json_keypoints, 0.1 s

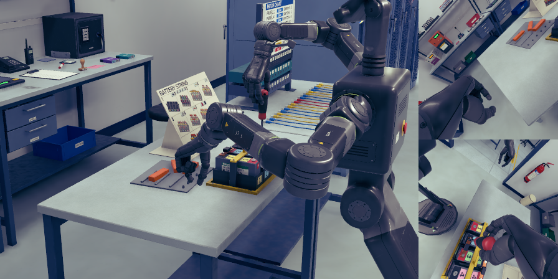R 378 -153 309, -6 -30 -95, 18 93 -31, 30, tips 15 23 125, 24 67 126, 6 69 127, -10 40 66, -22 39 60. L 366 372 201, 0 0 -100, -99 17 0, 6, tips 16 -32 124, 16 -62 126, 6 -43 74, -10 -40 66, -22 -39 59. Base. Camera -306 1658 792, 42 -85 -31, -90 -44 0
{"right": {"points": [385.4, -117.0, 422.8, 373.8, -176.4, 316.2, 382.7, -129.7, 300.9], "thumb": [15.2, 23.2, 125.4], "index": [24.3, 67.3, 126.2], "middle": [6.5, 68.8, 126.7], "ring": [-9.8, 40.2, 65.9], "little": [-21.5, 39.2, 59.5]}, "left": {"points": [366.6, 372.0, 320.8, 353.4, 373.7, 200.9, 379.0, 369.4, 200.8], "thumb": [15.5, -31.9, 124.0], "index": [15.9, -62.5, 125.7], "middle": [6.2, -43.3, 73.9], "ring": [-9.8, -40.4, 65.6], "little": [-21.6, -39.3, 59.5]}, "base": [0.0, 0.0, 0.000]}

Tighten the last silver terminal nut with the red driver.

{"right": {"points": [400.1, -123.3, 422.2, 369.1, -166.9, 313.4, 388.2, -139.7, 302.7], "thumb": [17.1, 42.1, 119.3], "index": [22.7, 63.3, 123.6], "middle": [6.0, 61.5, 122.0], "ring": [-9.8, 40.2, 63.9], "little": [-20.5, 39.2, 57.5]}, "left": {"points": [366.1, 371.9, 321.0, 352.9, 373.6, 201.1, 378.7, 369.3, 201.0], "thumb": [15.4, -31.7, 124.0], "index": [15.8, -62.4, 125.7], "middle": [6.1, -43.3, 74.0], "little": [-21.1, -39.4, 58.8]}, "base": [0.1, 0.1, 0.000]}
